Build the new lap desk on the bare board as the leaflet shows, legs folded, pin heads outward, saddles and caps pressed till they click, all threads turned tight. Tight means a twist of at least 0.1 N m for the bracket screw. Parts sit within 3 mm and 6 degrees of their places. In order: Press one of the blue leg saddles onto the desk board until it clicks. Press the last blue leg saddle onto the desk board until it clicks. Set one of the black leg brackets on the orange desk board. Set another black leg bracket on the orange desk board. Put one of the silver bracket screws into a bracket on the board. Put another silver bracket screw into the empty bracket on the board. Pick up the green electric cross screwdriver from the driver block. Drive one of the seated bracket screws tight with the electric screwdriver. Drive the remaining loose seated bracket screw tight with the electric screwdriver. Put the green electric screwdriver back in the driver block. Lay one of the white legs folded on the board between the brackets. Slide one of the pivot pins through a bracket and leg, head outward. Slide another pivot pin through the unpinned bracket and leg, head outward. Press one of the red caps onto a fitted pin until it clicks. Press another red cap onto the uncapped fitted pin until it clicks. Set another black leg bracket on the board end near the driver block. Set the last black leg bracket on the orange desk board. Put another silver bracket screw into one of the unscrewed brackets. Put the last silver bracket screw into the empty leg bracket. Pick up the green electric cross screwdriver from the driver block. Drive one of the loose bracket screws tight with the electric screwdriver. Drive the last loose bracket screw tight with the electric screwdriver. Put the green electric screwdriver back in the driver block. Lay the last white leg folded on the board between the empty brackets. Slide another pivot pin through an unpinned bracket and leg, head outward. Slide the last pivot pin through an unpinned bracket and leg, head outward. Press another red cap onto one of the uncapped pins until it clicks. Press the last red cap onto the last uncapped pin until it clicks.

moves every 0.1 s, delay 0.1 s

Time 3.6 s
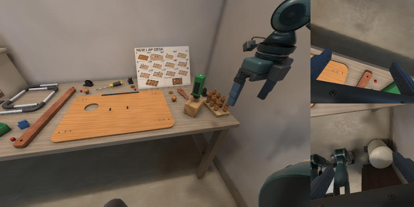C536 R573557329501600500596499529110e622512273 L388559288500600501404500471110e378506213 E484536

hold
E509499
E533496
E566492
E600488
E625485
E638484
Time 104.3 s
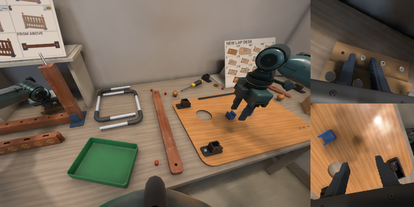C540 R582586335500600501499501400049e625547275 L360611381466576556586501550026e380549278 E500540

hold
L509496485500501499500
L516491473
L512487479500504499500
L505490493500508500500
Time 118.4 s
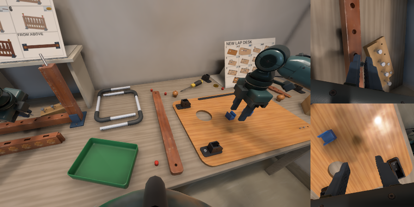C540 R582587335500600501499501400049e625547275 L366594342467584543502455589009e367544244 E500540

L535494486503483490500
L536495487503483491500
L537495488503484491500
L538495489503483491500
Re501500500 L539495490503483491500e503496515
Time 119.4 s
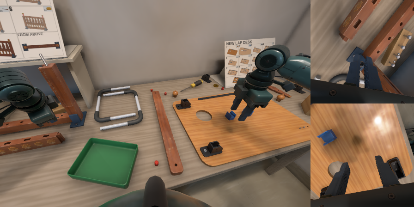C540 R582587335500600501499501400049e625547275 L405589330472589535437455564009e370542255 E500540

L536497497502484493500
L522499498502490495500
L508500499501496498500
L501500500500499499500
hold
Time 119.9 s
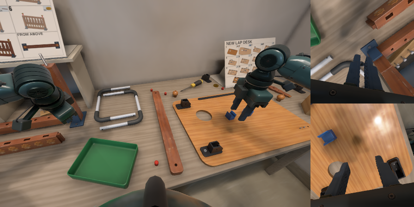C540 R582586335500600501499501400049e625547275 L419587328474591532421461546009e373541265 E500540

L502500500500499499500
L514499499501493497500
L528497499502486494500
L535497500502483493500
L534498501502482493500
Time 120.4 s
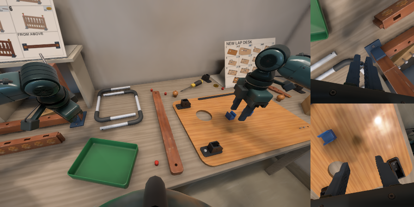C540 R582586335500600501499501400049e625547275 L425587328475592531414464537009e376541270 E500540

L531498502501482493500
L530498503501482493500e517495524
L529498503502482493500e519496523
L527498504502482493500
L524500505501482493500
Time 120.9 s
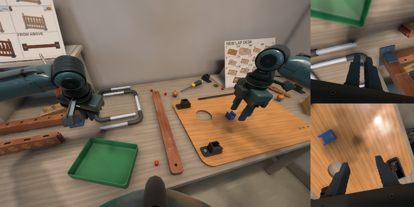C540 R582587335500600501499501400049e625547275 L442586329477594526403475506009e385540284 E500540

L521500506501482493500
L519499507501482493500
L518499507501482493500
L516500508501481494500
L514500509501481494500
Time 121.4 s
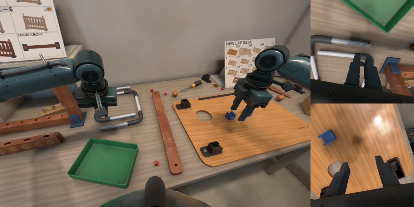C540 R582587335500600501499501400049e625547275 L453586332482596521404488474009e393541292 E500540

L511500509501482494500
L509500510501482494500
L507501510500481495500
L505501511500481495500
Re500500500 L503501511500482495500e505499503
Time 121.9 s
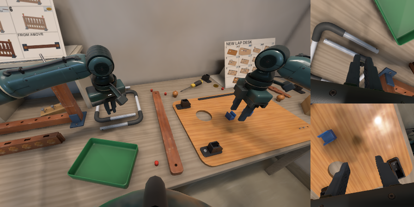C540 R582587335500600501499501400049e625547275 L459586337486598516418497443009e398542297 E500540

L501500511500482495500
L499500511500481495500
L497501512500481495500
L496501512499481496500
L495501512499481496500
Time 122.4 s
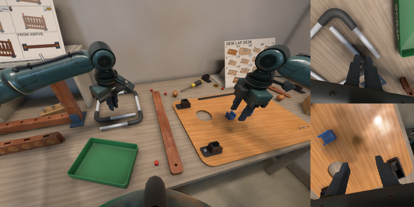C540 R582587335500600501499501400049e625547275 L459586343490599512442504418009e400543298 E500540

L494501512499481496500
L492501512499482496500
L490501512499481496500
L489501512499481497500
L489501512498481497500
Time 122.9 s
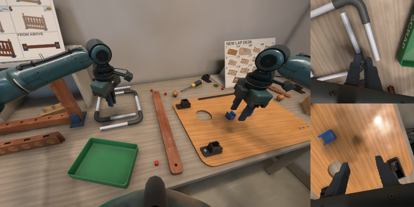C540 R582587335500600501499501400049e625547275 L455587350494600507474505404009e401544298 E500540

L489501512498481497500
L488501512498481497500
L487501512498481497500e500499500
Re500498501 L487501511498481497500e500497500
L488501510498483498500
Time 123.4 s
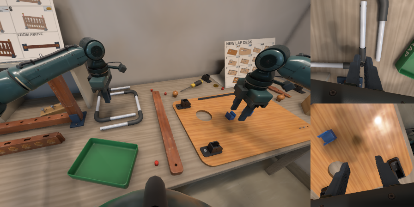C540 R582587335500600501499501400049e625547275 L449587356498600502509502400009e401545298 E500540

L492501507499489499500
hold
L500500500
hold
hold
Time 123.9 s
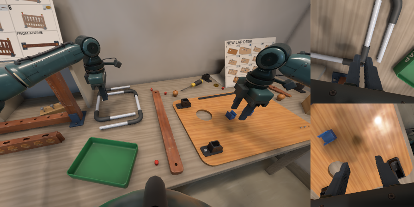C540 R582586335500600501499501400049e625546275 L446587359500600500525500403009e401544298 E500540

B500499500
B501496500
B501492500
B502488500
B502484500
B502481500
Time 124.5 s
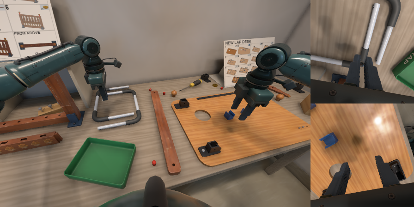C540 R582586335500600501499501400049e625546275 L446587359500600500525500403009e401544298 E500540

B503479500
B503476500
B504473500
B504470500
B504469500
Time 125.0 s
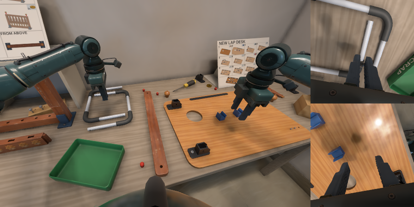C540 R582586335500600501499501400049e625546275 L446587359500600500525500403009e401544298 E500540

B504466500
B505465500
B505463500
B505462500
B505460500
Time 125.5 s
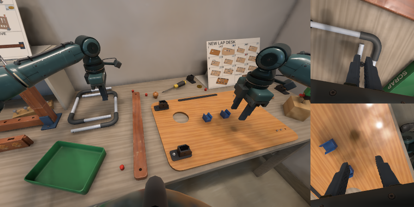C540 R582586335500600501499501400049e625546275 L446587359500600500525500403009e401544298 E500540

B506460500
B506459500
B505459500
B505460499
B505460499
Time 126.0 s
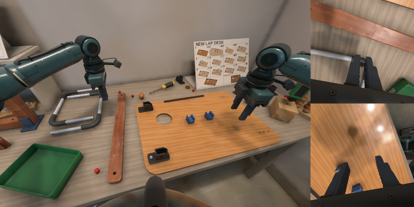C540 R582586335500600501499501400049e625546275 L446587359500600500525500403009e401544298 E500540

B505461500
B505462500
B505464500
B505465500
B505466500
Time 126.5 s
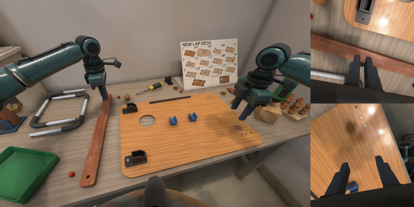C540 R582586335500600501499501400049e625546275 L446586359500600500525500403009e401544298 E500540

B504469500
B504471500
B503474500
B503477500
B503480500
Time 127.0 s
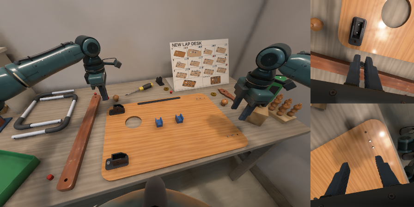C540 R582586335500600501499501400049e625546275 L446587359500600500525500403009e401544298 E500540

B503483500
B502486500
B501490500
B501493500
hold
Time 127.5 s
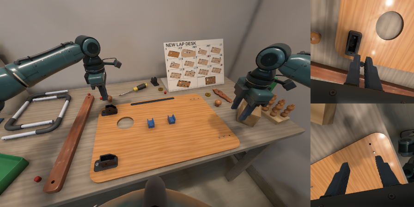C540 R582586335500600501499501400049e625546275 L445586359500600500525500403009e401544298 E500540

hold
hold
hold
hold
L500499500
R500496500e500496500 L500496500e500496500
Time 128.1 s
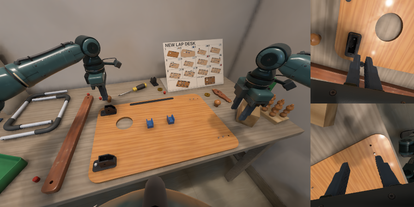C540 R582586335500600501499501400049e625546275 L446587359500600500525500403009e401544298 E500540

R500489500e500489500 L500489500e500489500
R500482500e500482500 L500482500e500482500
R500477500e500478500 L500477500e500478500
R500472500e500476501 L500472500e500475501
R500476500e500479501 L500476500e500478501
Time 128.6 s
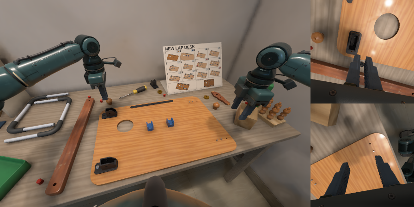C540 R582585335500600501499501400049e625545275 L446586359500600500525500403009e401543298 E500540

R500483500e500483500 L500482500e500483500
R500485500e500484500 L500485500e500485500
R500483500e500484500 L500484500e500484500
R500483500e500484500 L500484500e500484500
R500484500e500484500 L500484500e500484500
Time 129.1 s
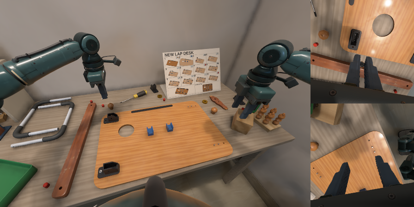C540 R582583335500600501499501400049e625545275 L445584359500600500525500403009e401542299 E500540

R500484500e500484500 L500484500e500484500
R500485500e500484500 L500485500e500484500
R500484500e500484500 L500484500e500484500
R500484500e500484500 L500484500e500484500
R500484500e500485500 L500484500e500484500
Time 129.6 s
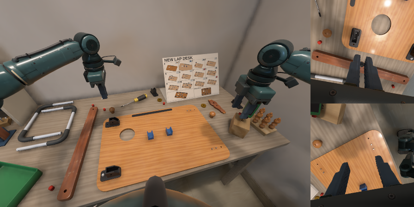C540 R582583335500600501499501400049e625544275 L446584359500600500525500403009e401542299 E500540

R500486500e500485500 L500486500e500485500
R500486500e500485500 L500486500e500486500
R500487500e500486500 L500487500e499486500
R500492500e500487499 L500491500e499488500
hold
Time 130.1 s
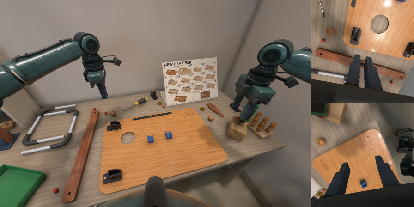C540 R582584335500600501499501400049e625545275 L446584359500600500525500403009e401542299 E500540

L500501500
hold
hold
L499501499500500499500
L495517493502500493500
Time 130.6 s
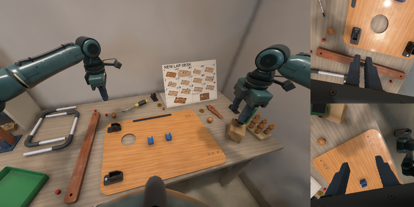C540 R582586335500600501499501400049e625546275 L446587359500600500525500403009e401544298 E500540

L490534487504500486500
L486545483505500481500
L486546484506501480500
L487548486506501481500
L489548490505500482500
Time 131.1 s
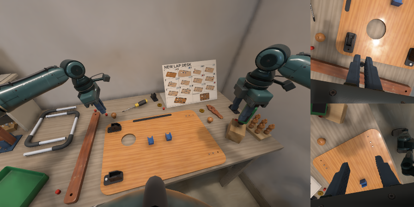C540 R582586335500600501499501400049e625546275 L441604353524597507524501403009e387555285 E500540

L490548495504500482500e487519475
L491547500504500481500
L494546505505500481500
L497542507505500483500
L499526505503500489500
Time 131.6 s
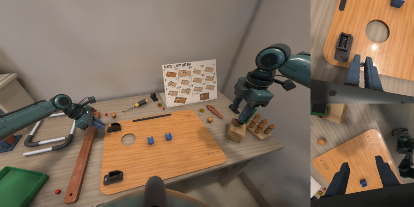C540 R582586335500600501499501400049e625546275 L436629350555582513524500403009e382567273 E500540

L499510502
L500500501
hold
hold
hold
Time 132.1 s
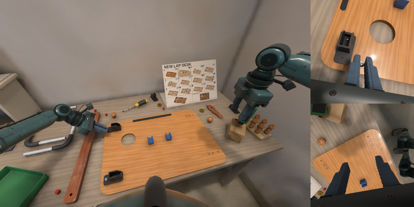C540 R582586335500600501499501400049e625546275 L436636351563576515524500403009e384572273 E500540

hold
L501499500500501500500
hold
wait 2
L500503509
L499507518
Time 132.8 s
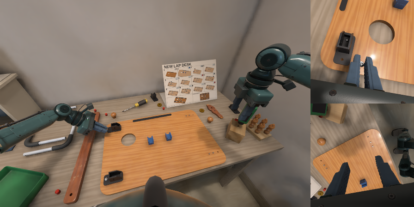C540 R582586335500600501499501400049e625546275 L436636351563576515523500403009e384572273 E500540

L500509523
L499510522
L499511516500499500500
L499512510
L500508505500500500500
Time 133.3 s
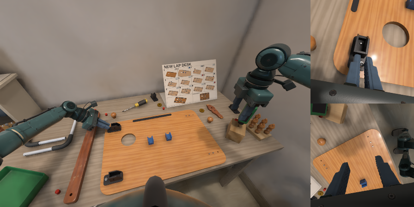C540 R582586335500600501499501400049e625546275 L436640361563576514523499403009e392576281 E500540

hold
hold
hold
L500501500
L500502501
L500504501
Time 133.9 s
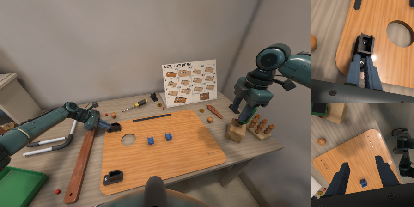C540 R582586335500600501499501400049e625546275 L436642362563576514523499403009e394577283 E500540

L500505500
L499507500
L499506500
L500504500
L500503499500500500500
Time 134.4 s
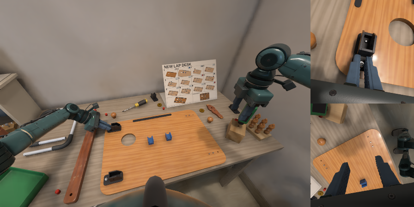C540 R582586335500600501499501400049e625546275 L436645363563576514523499403009e396578283 E500540

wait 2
L500502500
L500501501
L499500500
hold
L500500498
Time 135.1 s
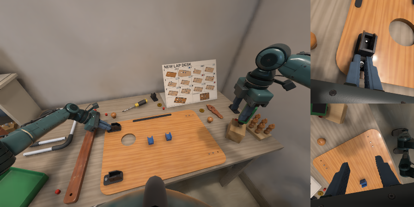C540 R582586335500600501499501400049e625546275 L435645363563576514523499403009e396578284 E500540

hold
L501500499
hold
L501500500
L501500501
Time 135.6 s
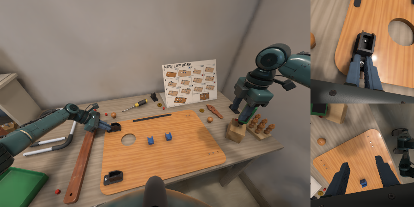C540 R582586335500600501499501400049e625546275 L436645362563576514523499403009e395578283 E500540

L501500502
hold
L500500502
L499500502
hold
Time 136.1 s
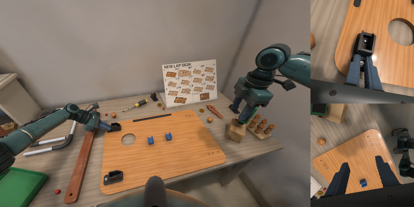C540 R582586335500600501499501400049e625546275 L436645362563576514523499403009e396578283 E500540

L500500501
L500501501
L500502501
hold
hold
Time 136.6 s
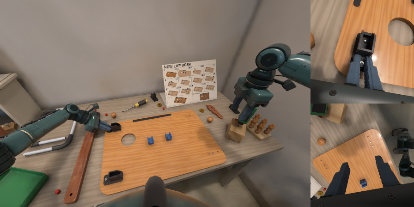C540 R582586335500600501499501400049e625546275 L436645362564576514523499403009e396578283 E500540

hold
L500501501501499500514
hold
L500501501500500500500
hold
L500500500
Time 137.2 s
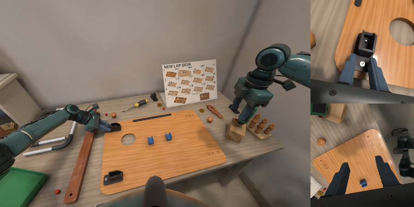C540 R582586335500600501499501400049e625546275 L436646362563576515523500403023e396578283 E500540

hold
hold
hold
R515497510500493500506 L497491499
R529495520500486500511 L494480498
R534494524500482500500 L495468495499500503500e481480494
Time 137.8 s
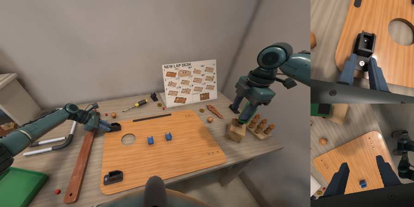C540 R586585337500600501505501400057e625546275 L435643362563576515523500403023e395578283 E500540

R532495523500482500510 L501462491498500507500
R529496520500482500500 L504463484497500512500
R526498518500482500507 L507469476496501516500
R523499516501482500500 L508473469495501517500
R521500515501482500500 L510473464495500517500
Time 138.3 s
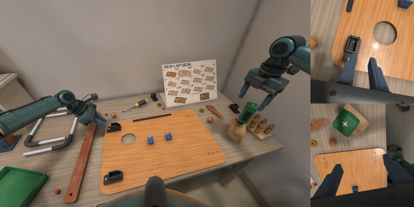C540 R601583348499600500537500407076e623545278 L436626354548587511523500403023e385566278 E500540

R518502513500482499500 L510474461495500517500
R516503512500482499500 L511476460495500517500
R515504511500482499500 L511479459495500517500
R513505510501482500503 L510480458495501517500
R512507509501482499500 L510481457495501518500e502488507
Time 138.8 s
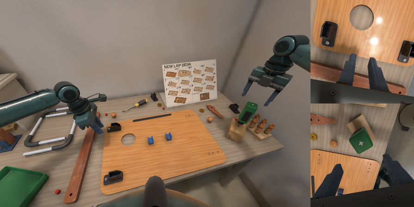C540 R610584354499600500565500424076e620544282 L441613334519598505524500403023e380557275 E500540

R511508508500482499500 L510482460496501517500e505487511
R510510507500482499500 L506489475497500510500e504492508
R509511506500483500500e498499503 L502496490498500504500e503500504
R505507504500489500500 Le502502502
hold
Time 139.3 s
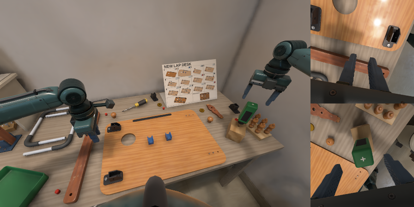C540 R616589358499600500585500447079e618545284 L444606321499600501523501403023e381552278 E500540

hold
hold
R500512499500501499500
R500524499500502499500
R501531498500503500500
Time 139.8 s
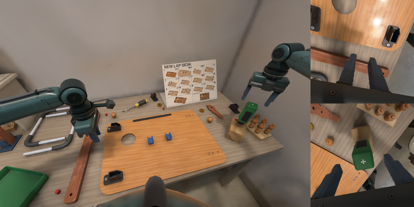C540 R616592358500600500585500448079e618545284 L444607321500600500523500403023e381552279 E500540

R500529498
R500526498500502500500
R500523499
R500519500
R500515500
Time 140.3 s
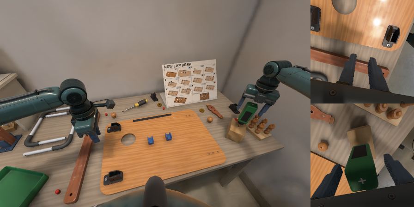C540 R616606357500600500583500445079e619551283 L444607321500600500523500403023e381552278 E500540

R500508500
hold
R500500500
hold
R500500500500500500460
R500500500500500500460
R500500500500500500460
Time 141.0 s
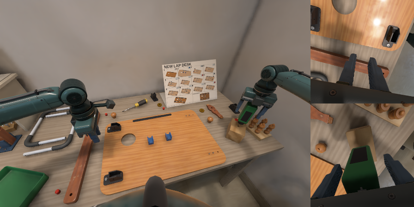C540 R616609357500600500584500445079e619552283 L444607321500600500523500403023e381552278 E500540

R500500500500500500460
R500500500500500500460
R500500500500500500460
R500500500500500500460
R500500500500500500490
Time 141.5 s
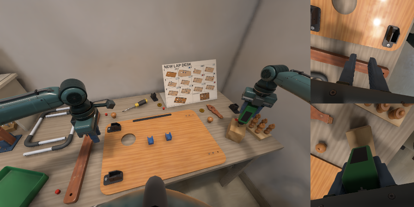C540 R616609357500600500583500445042e619552283 L444607321500600500523500403023e381552278 E500540

R500500500500500500490
R500500500500500500490
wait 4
R500487500
R500475500
R500466500 L500500500
R500465500
R500466500
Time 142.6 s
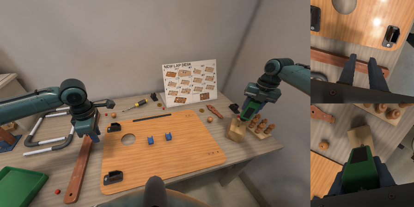C540 R616601357500600500584500445042e619550283 L444607321500600500523500403023e381552279 E500540

R497469501500499500500e499486502
R480472503499493500500e494487508
R460477505499487500500e490491512
R446487506499484500500e487495515
R445496506500485500500
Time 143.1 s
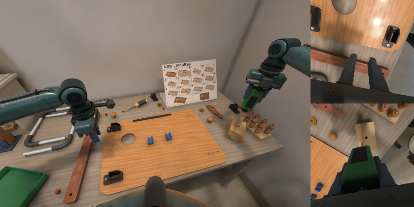C540 R608586358500600499588499453042e617544286 L444607321500600500523500403023e381552279 E500540

R445502507500487500500
R448505506501490501500
R466503504
hold
R500499500500500500500
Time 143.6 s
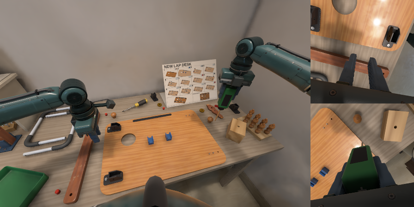C540 R582587361500600500596500472042e609545293 L444607321500600500523500403023e382552278 E500540

hold
hold
B500503503
B499507508
B498512515
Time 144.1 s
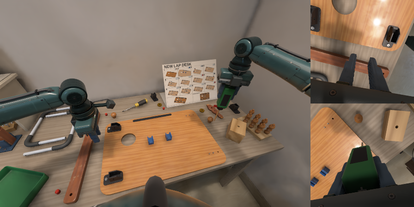C540 R582587362500600500596500472042e609545293 L444607321500600500523500403023e381553279 E500540

B496517520
B496521526
B495525530
B494529535
B493532539
